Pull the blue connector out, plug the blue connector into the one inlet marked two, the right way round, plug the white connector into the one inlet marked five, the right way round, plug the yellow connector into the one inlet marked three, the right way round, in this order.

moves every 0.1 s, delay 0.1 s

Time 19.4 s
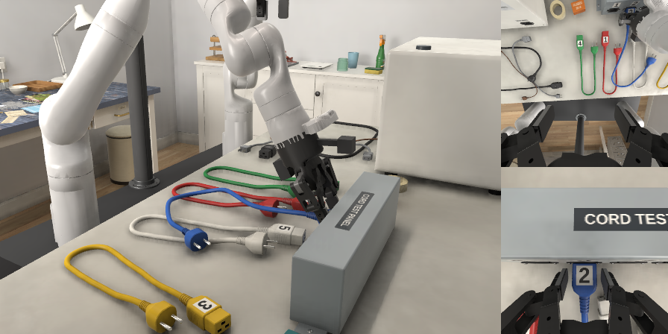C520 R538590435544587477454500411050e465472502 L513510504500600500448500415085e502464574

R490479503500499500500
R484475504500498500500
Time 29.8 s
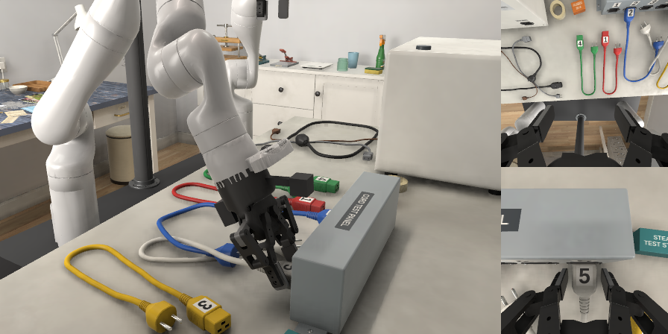C520 R515590391544587477453500412050e467471470 L513510504500600500448500415085e502464574

R486477502500501500500
R478476500501504501500
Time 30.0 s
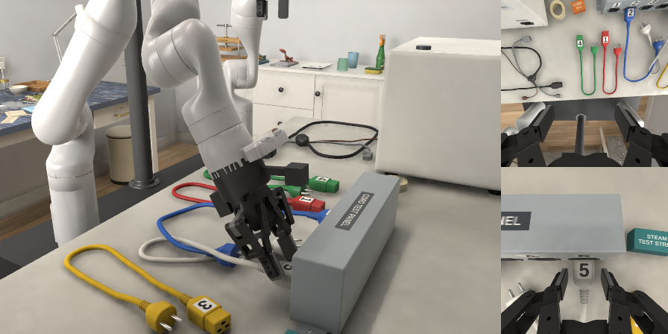C520 R513585392544587476453500412050e464469471 L513510504500600500448500415085e502464574

R466484495500508500500
R454498491500512500500
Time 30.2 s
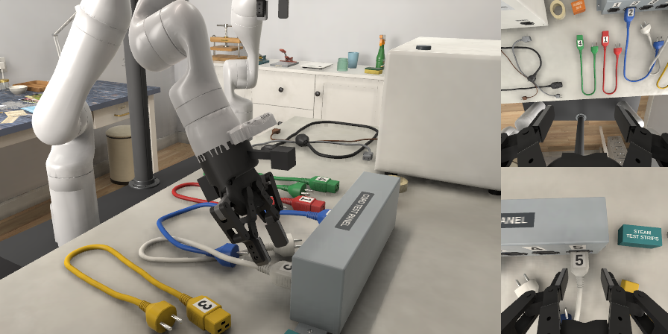C520 R507580391543587475450500414050e459466474 L513510504500600500448500415085e502464574

R452502489500513500500
R455502490500512500500
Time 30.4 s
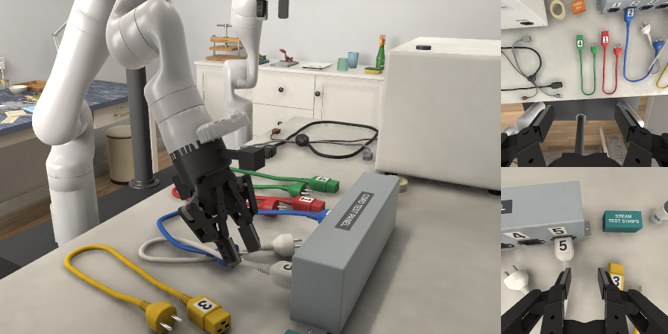C520 R496580389541587471441500419041e455464474 L513510504500600500448500415085e502464574

R463504492500510500500
R472504492500508500500
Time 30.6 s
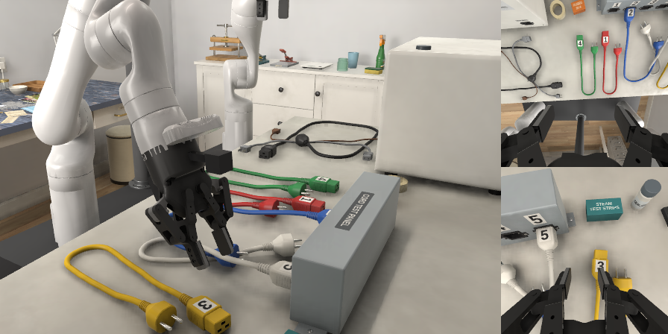C520 R487581387538587468435501424041e451462474 L513510504500600500448500415085e502464574

R484505494500505501500
R492506495500503501500
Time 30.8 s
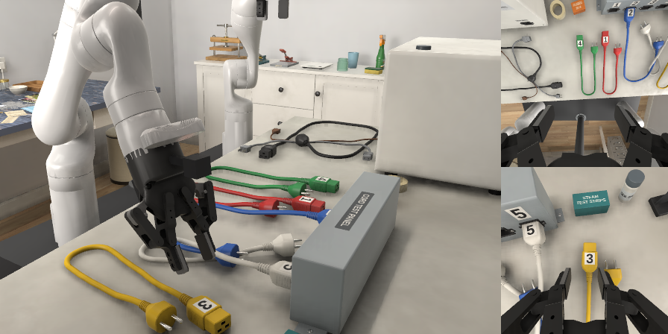C520 R482581385537586466431501428041e449461473 L513510504500600500448500415085e502464574

R498506498
R500503499
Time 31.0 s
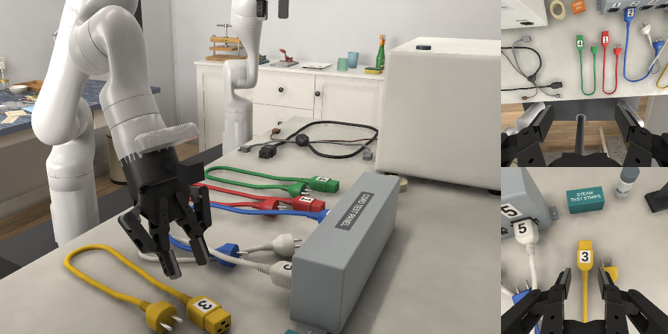C520 R481583385536587465430500429041e450461472 L513510504500600500448500415085e502464574

hold
R500501499
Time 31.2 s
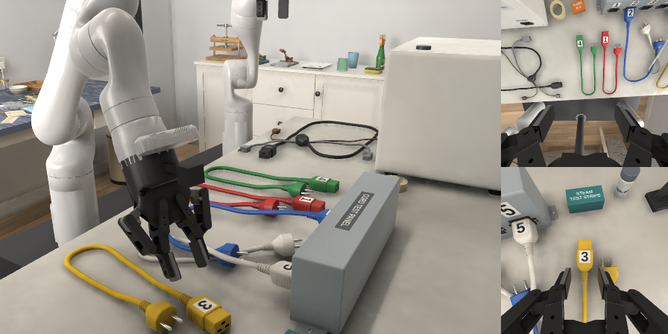C520 R481583385536587465430500429041e450462471 L513510504500600500448500415085e502464574

hold
hold
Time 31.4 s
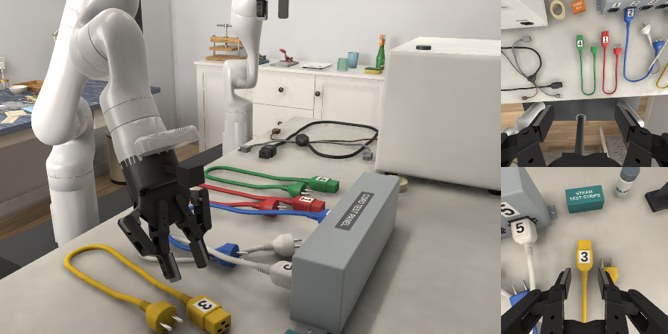C520 R481584384536587465430500429041e450462471 L513510504500600500448500415085e502464574

R502505498
R505512495e514508492
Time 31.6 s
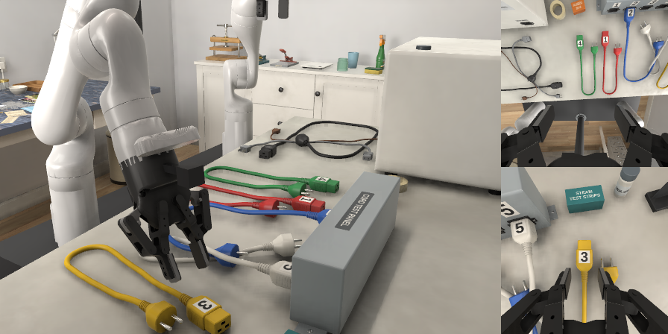C520 R481584384536587465430500429041e451462471 L513510504500600500448500415085e502464574

R507518493e521512487
R509521491
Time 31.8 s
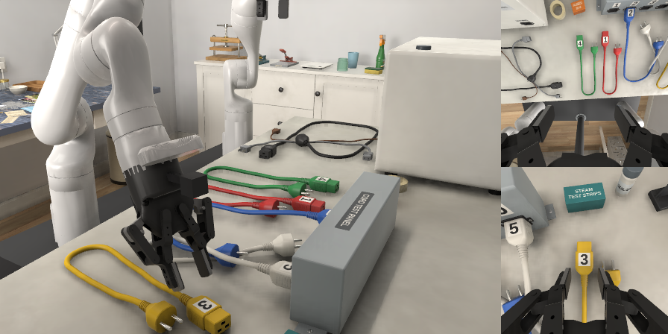C520 R482587383535587465430500429041e454464469 L513510504500600500448500415085e502464574

R509521492
R507517494
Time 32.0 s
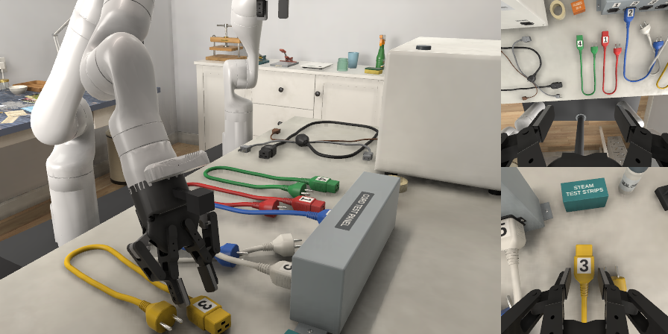C520 R484592381535587465430500429041e459467466 L513510504500600500448500415085e502464574

R505511496
R503506497
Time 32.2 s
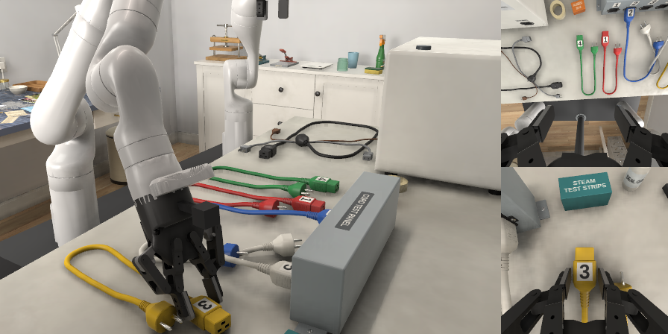C520 R486596380535587465430500429041e462469463 L513510504500600500448500415085e502464574

hold
hold
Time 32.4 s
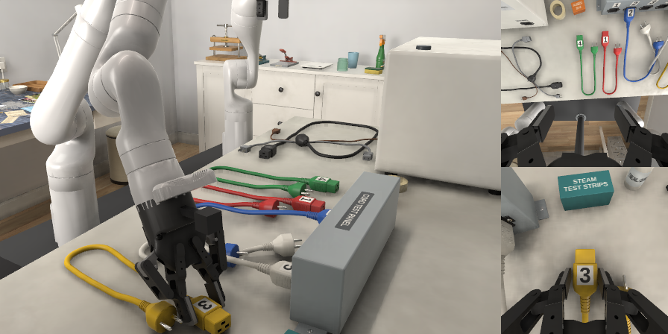C520 R486597379535587465430500429041e464470461 L513510504500600500448500415085e502464574

hold
R500500500500500500460
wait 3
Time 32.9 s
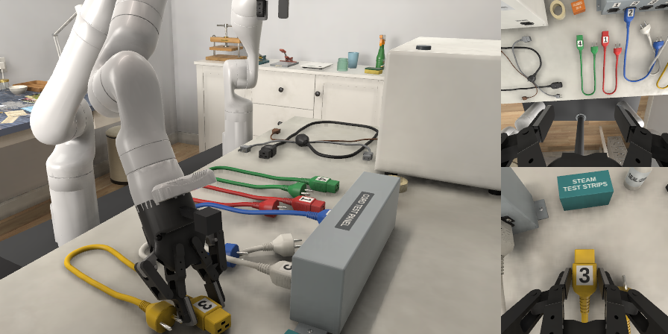C520 R486597379535587465430500429041e464471461 L513510504500600500448500415085e502464574

hold
hold
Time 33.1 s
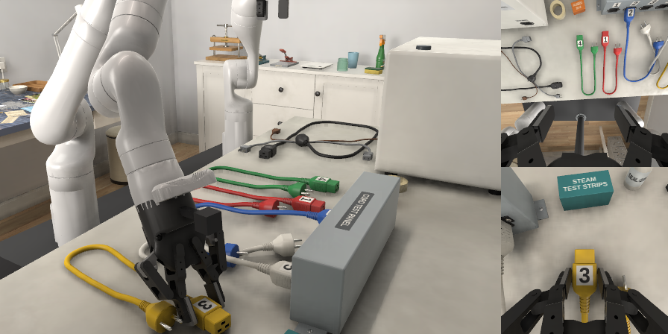C520 R486597379535587465430500429037e464471461 L513510504500600500448500415085e502464574

hold
hold
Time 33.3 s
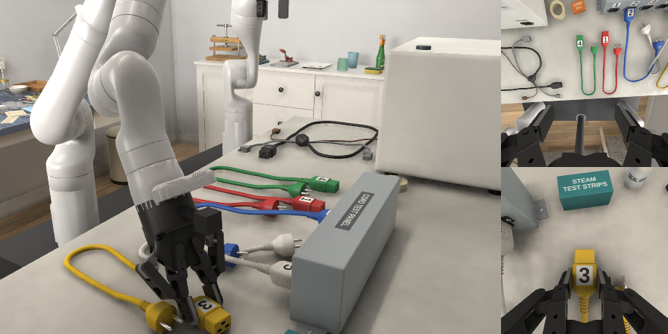C520 R486597379535587465430500429033e464471461 L513510504500600500448500415085e502464574

hold
hold
R501492501
